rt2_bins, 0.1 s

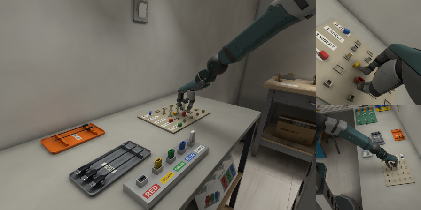R 30 -607 45, 0 0 -100, -7 -100 0, 9, tips 15 29 125, 16 64 125, 7 43 74. Base. Camera 678 -226 328, -72 -60 -35, -65 76 5

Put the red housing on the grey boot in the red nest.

0 128 128 124 128 129 128 232 128 128 128 128 128 128 128 128 128 128 128 128
